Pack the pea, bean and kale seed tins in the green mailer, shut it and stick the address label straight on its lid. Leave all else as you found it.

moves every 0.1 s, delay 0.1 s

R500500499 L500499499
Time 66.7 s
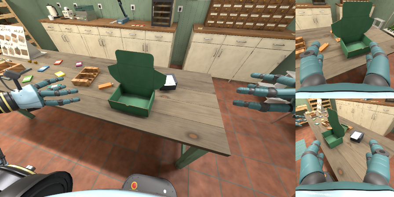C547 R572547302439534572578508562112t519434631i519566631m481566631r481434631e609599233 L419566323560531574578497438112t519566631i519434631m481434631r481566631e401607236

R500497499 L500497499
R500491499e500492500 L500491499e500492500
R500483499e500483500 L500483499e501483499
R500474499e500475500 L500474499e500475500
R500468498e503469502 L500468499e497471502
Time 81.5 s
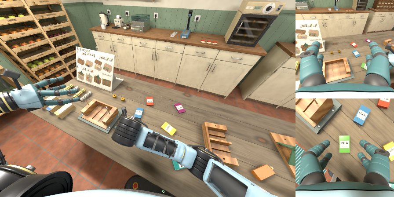C547 R476615305485588546595500532069t519457631i519543632m481543632r481457631e549606266 L419565323560531574578497438112t519566631i519434631m481434631r481566631e401607235

R495537508
R494546511
R494547511e507505493
R495542510
R497533508501499501500
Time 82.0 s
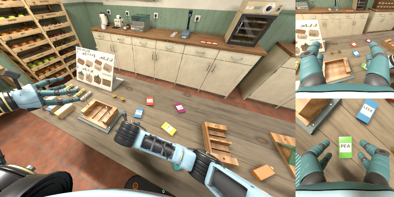C547 R473631309485588546595500532069t519457631i519543632m481543631r481457631e551609263 L419565323560531574578496438112t519566631i519434631m481434631r481566631e401607235

R498526506
R499521505
R499517504
R500511502
Rt500505500i500495500m500495500r500505500
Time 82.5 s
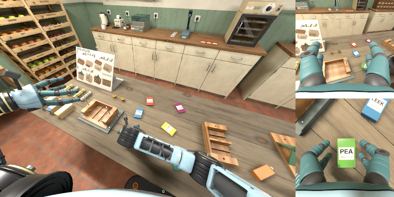C547 R472642312484587546595500532069t519457631i519543632m481543631r481457631e552610262 L419566323560531574578496438112t519566631i519434631m481434631r481566631e401607235

R501502500t500511500i500489500m500489500r500511500
Rt500511500i500489500m500489500
R501502500t500512500i500489500m500489500r500511500
Rt500512500i500488500m500488500r500512500
Rt500513500i500487500m500488500r500512500
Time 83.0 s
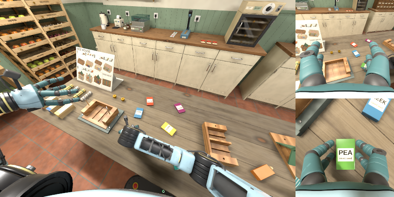C547 R472643312484587546595500532043t519472632i519531632m481535632r481466632e552610262 L419566323560531574578497438112t519566631i519434631m481434631r481566631e401607236

Rt500506499i500487499m500491499r500509499
Rt500506499i500493499m500500499r500500499
Rt500502499i500498499m500496499r500504499
Rt500505499i500495498m500490498r500510498
Rt500507498i500489496m500484497r500516497
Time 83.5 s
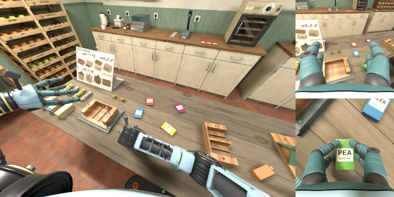C547 R472643312484587546595500532019t519483631i519518631m481533631r481468631e552610262 L419566323560531574578496438112t519566631i519434631m481434631r481566631e401607235

Rt500509497i500486495m500480496r500520496
Rr500519496
Ri500495498m500481496
hold
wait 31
R503487497 L501499499496498495500t500493500i500507500m500507500r500493500
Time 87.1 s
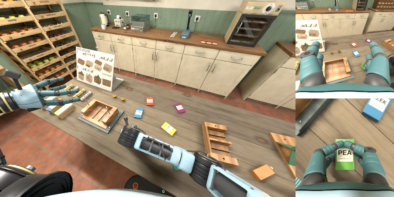C547 R472643312484587546595500532000t519491628i519506626m481532631r481469631e552610262 L419566323560531574578497438112t519566631i519434631m481434631r481566631e401607235

R507472495e501496507 L501499499492496490500t500488500i500512500m500512500r500488500
R516454495500501500500e505494510 L501499499487493484500t500488500i500512500m500512500r500488500
R526445497499502499500e509492512 L501499498484492481500t500489500i500511500m500511500r500489500
R539443502499503499500e515492512 L501499498483491478500t500489500i500511500m500511500r500489500
R549445507499504499500e520492512 L501499499482491478500t500499500i500501500m500501500r500499500
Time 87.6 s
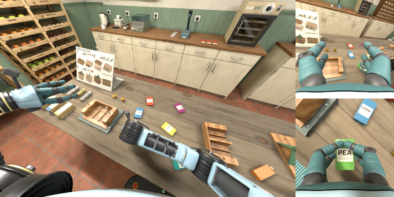C547 R480626311485588546595500531000t519491628i519506626m481532631r481469631e555608265 L419565323560531574580469448082t519548631i519450631m481450631r481550631e401607235

R555448509500504499500e524492511 L501500499482491477500t500491500i500515500m500515500r500485500
R557448510500505499500e524491511 L501500499482491478500t500496500i500504500m500504500r500496500
R557447508500505499500e533478522 L501499498482490477500i500503499m500503499r500497499
R556444505500505499500e548457535 L501499498481490478500t500492499i500512499m500512499r500488499
R553442501500505499500e559437541 L501499499481490478500t500500499i500500499m500500499r500500499
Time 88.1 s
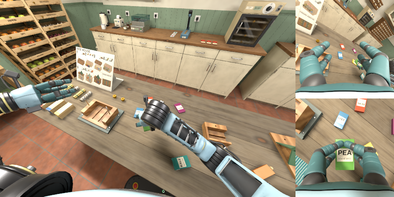C547 R502604315488588546597500525000t519491628i519506626m481532631r481469631e568601272 L419566323560530574569433472066t519541631i519459631m481459631r481541631e400606233

R551439497499506499500e560426537 L502499499482491478500t500502500i500498500m500498500r500502500
R548437491499506499500e555422527 L501500499482491477500
R545435487499506500500e547423516 L501500498482491477500
R541434482499506500500e543424506 L500499498482491478500
R536436480499506500500e535428499 L501499498483491479500
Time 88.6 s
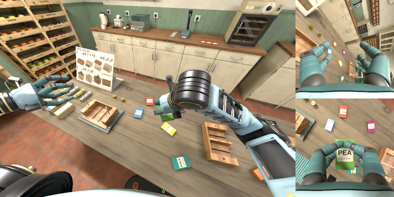C547 R523576311492588547599500516000t519491628i519506626m481532631r481469631e590571283 L419565323560531574541409504070t519543631i519457631m481457631r481543631e399605232

R529446481499505499500e527440495 L501499499485492482500
R522458485499504499500e518455494 L501499499488494486500
R514474490e510472495
L500499499497498496500
hold
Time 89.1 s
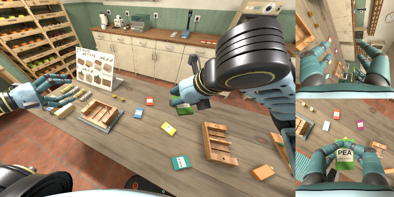C547 R530563307495588547599499512000t519491628i519506626m481532631r481469631e598553281 L419565323560531574526405518070t519543631i519457631m481457631r481543631e398604231

hold
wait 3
L502499498
L502499497
hold
hold
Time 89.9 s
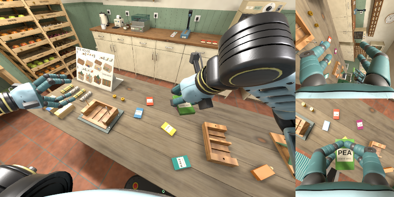C547 R530563307495588546599499512000t519491628i519506626m481532631r481469631e598553281 L419565322560530574526405518070t519543631i519457631m481457631r481543631e398604231

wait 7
L501499499
L504497500500501497500
L509494502500503491500
L517488506500505481500
L525480510499507470500e505506511
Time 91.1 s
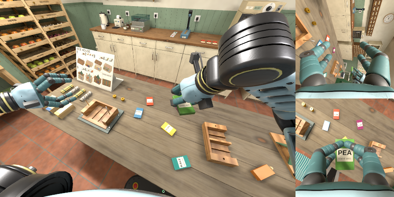C547 R530563307495588546599499512000t519491628i519506626m481532631r481469631e598553281 L422564323564525572517403518070t519543631i519457631m481457631r481543631e399605232

L531471513496511458500e507507516
L533463515493515447500e509509520
L532455518488519436500e513512526
L527451523481524427500e516513531
L520451531472529420500e520512535
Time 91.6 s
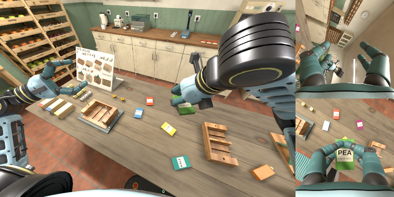C547 R530562307495588546599499512000t519491628i519506626m481532631r481469631e598553281 L435547330579475556451420534070t519543631i519457631m481457631r481543631e402609241

L515458543463536415500e523511539
L515472557454543412500e525509542
L523493574444550411500e527507544
L542518588435555414500e529504545
L571544594426559419500
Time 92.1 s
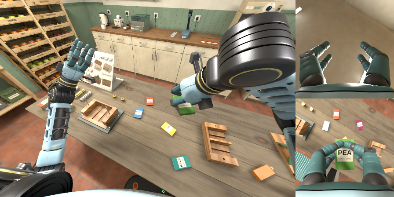C547 R530563307495588546599499512000t519491628i519506626m481532631r481469631e598553281 L442536355544428553463540584070t519543631i519457631m481457631r481543631e413612258

L608568587418561427500
R501499498500500501500 L644587567412561436500
L670601537405557446500
L673607505402547459500e535479549
L647606481404531473500e533474547
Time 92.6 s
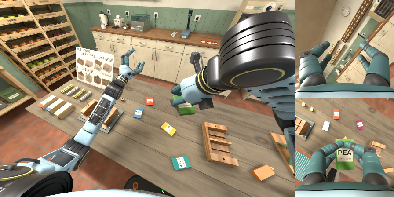C547 R530562306495588546599500512000t519491628i519506626m481532631r481469631e598553280 L498571382554480582566570474070t519543631i519457631m481457631r481543631e428609278

L602598472411511486500e528472543
R499500499 L553585475422492496500e525472537
L513569483434477502500e522473532
L487552489446467505500e521475526
L471537493457460507500e519477522
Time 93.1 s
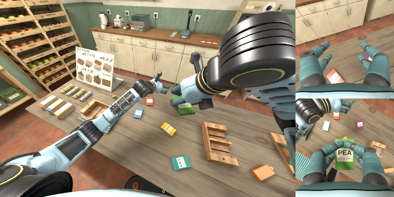C547 R530563306494588546599500512000t519491628i519506626m481532631r481469631e598553280 L522608374549557566579503439070t519543631i519457631m481457631r481543631e438599291

L465524493466458508500e518479518
L463514493475459508500e516481515
L466507492482463507500e514484512
L471502493488468506500e512487509
L478500494492475505500e510490506
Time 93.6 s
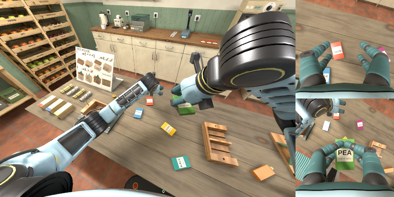C547 R530563306494588546599500512000t519491628i519506626m481532631r481469631e598553280 L507616371508582556599497490070t519543631i519457631m481457631r481543631e444592297

L485498495495484503500e508492505
L492499497498491502500
hold
hold
hold
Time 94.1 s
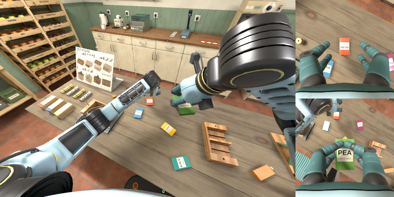C547 R530563306494588546599500512000t519491628i519506626m481532631r481469631e598553280 L503616371497585553600500506070t519543631i519457631m481457631r481543631e445591298

hold
hold
L499499499
hold
L498499499
hold
L499499499
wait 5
L499510502
L499522506
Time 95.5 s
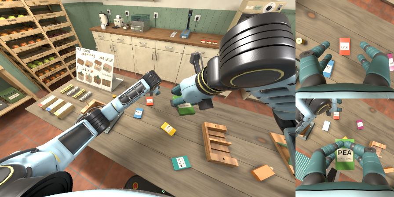C547 R530563306494588546599500512000t519491628i519506626m481532631r481469631e598553280 L503616371497585553600500505070t519543631i519457631m481457631r481543631e445591298

L499536511
L499545515
L499547515500501500500
L498542513
L498533510
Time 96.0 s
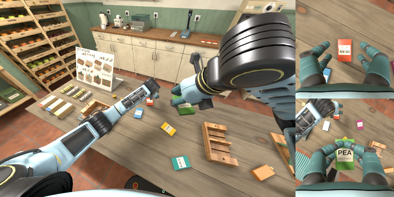C547 R530563306494588546599500512000t519491628i519506626m481532631r481469631e598553280 L503633377497585553600500505070t519543631i519457631m481457631r481543631e448593296

L499525507
L499520505
L499517504
L499512502500500500500
L499506501t500494500i500506500m500506500r500494500
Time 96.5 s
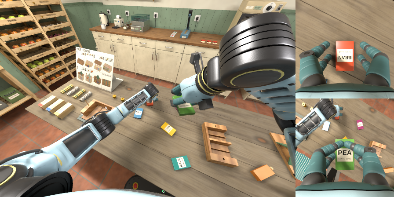C547 R530563306494588546599500512000t519491628i519506626m481532631r481469631e598553280 L503642380497585553600500505070t519543631i519457631m481457631r481543631e451594295

Lt500488500i500512500m500512500r500488500
L499501500t500488500i500512500m500512500r500488500
Lt500488500i500512500m500512500r500488500
Lt500488500i500512500m500512500r500488500
Lt500487500i500512500m500501500r500495500
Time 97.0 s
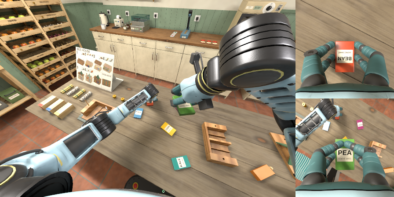C547 R530563306494588546599500512000t519491628i519506626m481532631r481469631e598553281 L503642380497585553600500505037t519526631i519473631m481468632r481533632e451594296

Lt500497499i500503499m500502499r500498499
L498502499t500500498i500503498m500508498r500493498
Lt500498498i500507497m500514497r500487497
Lt500493498i500512496m500519496r500481496
Lt500494498m500519496
hold
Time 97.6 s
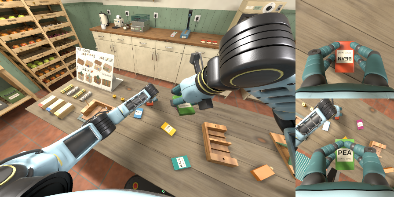C547 R530563306494588546599500512000t519491628i519506626m481532631r481469631e598553280 L503643380497585553600500505015t519517629i519486628m481469631r481532631e451594296

hold
Li500501500
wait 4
L499489496e494498503
L498476492e489497504
L495461484500502500500
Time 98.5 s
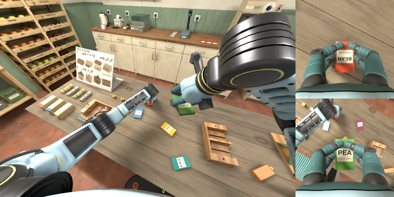C547 R530563306494588546599500512000t519491628i519506626m481532631r481469631e598553280 L502640379497585553600500505009t519514628i519489627m481469631r481532631e449593296

L489453476499505500500
L481452467499509500500
L474455460498512500500
L469458455498514501500e452504492
L467460453497516501500
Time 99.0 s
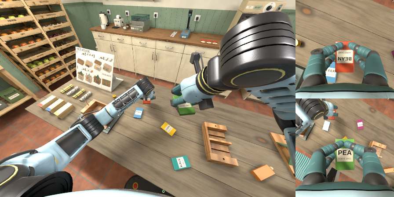C547 R530563306494588546599500512000t519491628i519506626m481532631r481469631e598553280 L494620364505586552600500490009t519514628i519489627m481469631r481532631e434596294

L466461452497517501500
L466462451496517501500
L467463452496516501500
L469465454497515501500
L474470462498513501500
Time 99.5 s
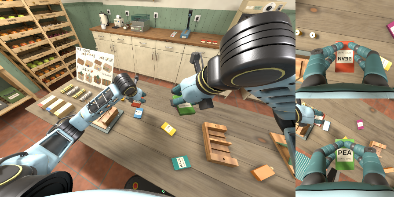C547 R530563306494588546599500512000t519491628i519506626m481532631r481469631e598553280 L482606346515587546595500470009t519514628i519489627m481469631r481532631e415595288

L480477471498510501500e477491494
L488486482498506501500e487493497
hold
hold
hold
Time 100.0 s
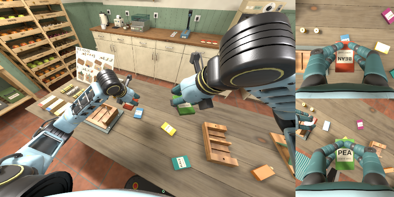C547 R530563306494588546599500512000t519491628i519506626m481532631r481469631e598553280 L477600339518588543592500461009t519514628i519489627m481469631r481532631e409593286

hold
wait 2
B497494499
B492481496
B486468493
B482460491
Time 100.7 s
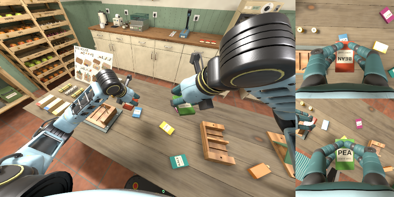C548 R531563306495589546599499512000t519491628i519506626m481532631r481469631e601553279 L478601338519588543592499461009t519514628i519489627m481469631r481532631e412593285

B482460491
B486469494
B493484497
hold
B500501500
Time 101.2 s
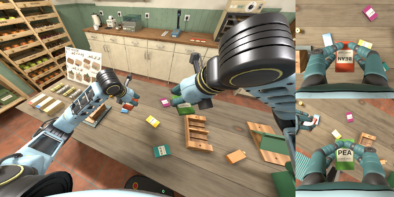C547 R529563307494588546599500512000t519491628i519506626m481532631r481469631e597553281 L476600339518588543592500461009t519514628i519489627m481469631r481532631e408593286

R498499498
B499498499
hold
B499496499
B499496500
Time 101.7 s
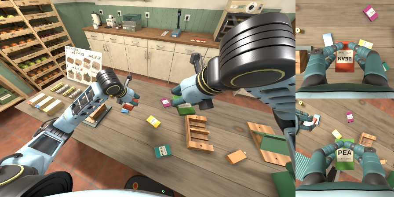C547 R530563306494588546599500512000t519491628i519506626m481532631r481469631e598553280 L477600339518588543592500461009t519514628i519489627m481469631r481532631e409593286

B498496500
B498496499
B498495498
B497494499
B497494499
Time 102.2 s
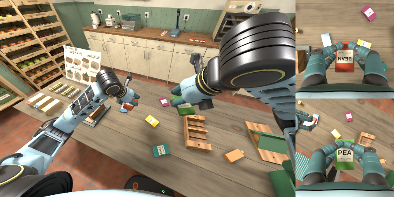C548 R530563306494588546599500512000t519491628i519506626m481532631r481469631e599553280 L477600339518588543592500461009t519514628i519489627m481469631r481532631e410593286

B497493498
B497493498
B497493499
B497493499
B496492498
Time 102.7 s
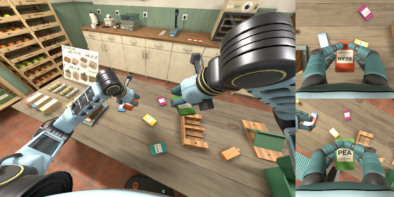C548 R530563306494588546599500512000t519491628i519506626m481532631r481469631e599553280 L477600338518588543592500461009t519514628i519489627m481469631r481532631e410593286

B496491498
B496491498
B496491498
B496491498
B496491498
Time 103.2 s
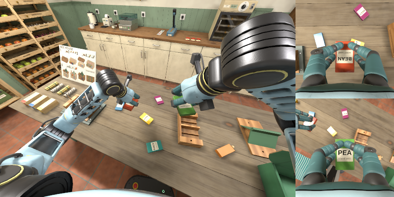C548 R530563306494588546599500512000t519491628i519506626m481532631r481469631e599553279 L477600338518588543592500461009t519514628i519489627m481469631r481532631e410593286

B496491498
B496490498
B496490498
B496490498
B496490498
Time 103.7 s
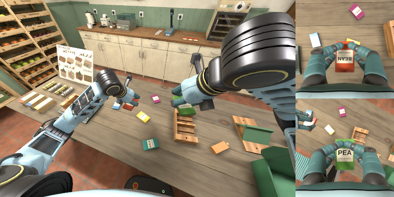C548 R530563306494588546599500512000t519491628i519506626m481532631r481469631e599553280 L477600338518588543592500461009t519514628i519489627m481469631r481532631e410593286

B496490498
B496490498
B496490498
B496490498
B496490498
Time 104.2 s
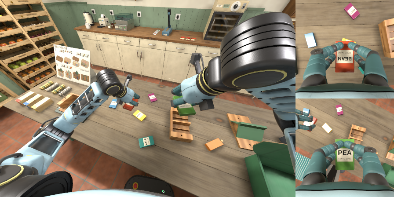C548 R530563306494588546599500512000t519491628i519506626m481532631r481469631e599553280 L477600338518588543592500461009t519514628i519489627m481469631r481532631e410593286

B496491498
B496491498
B496491498
B496491499
B496491498
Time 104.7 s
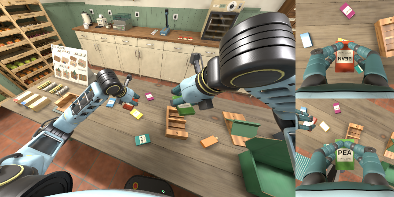C547 R530563306494588546599500512000t519491628i519506626m481532631r481469631e598553280 L477600339518588543592500461009t519514628i519489627m481469631r481532631e409593286

B496492498
B496492498
B496493499
B497493499
B497493498
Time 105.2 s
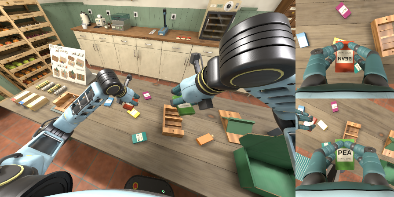C547 R530563306494588546599500512000t519491628i519506626m481532631r481469631e598553281 L477600339518588543592500461009t519514628i519489627m481469631r481532631e409593287

B497493498
B498494499
B498495499
B498496499
B498496499
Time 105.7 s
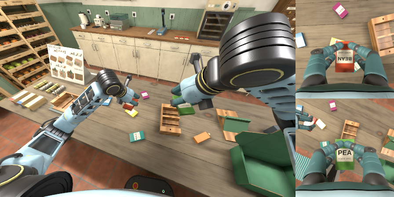C547 R530563306494588546599500512000t519491628i519506626m481532631r481469631e598553280 L477600339518588543592500461009t519514628i519489627m481469631r481532631e409593286

B498496499
B498496499
hold
B499498500
hold
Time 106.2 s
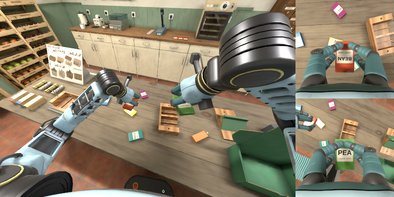C547 R530563306494588546599500512000t519491628i519506626m481532631r481469631e598553281 L477600339518588543592500461009t519514628i519489627m481469631r481532631e409593287

hold
B500499499
B497491498
B491478496
B485466493
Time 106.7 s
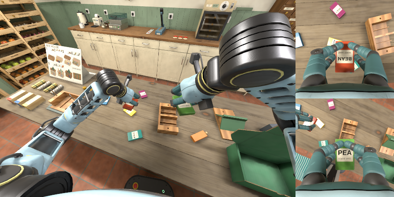C548 R530563306495589546599499512000t519491628i519506626m481532631r481469631e601553279 L478601338519588543592499461009t519514628i519489627m481469631r481532631e412593285

B482460491
B483462492
B487472494
B494488497
hold
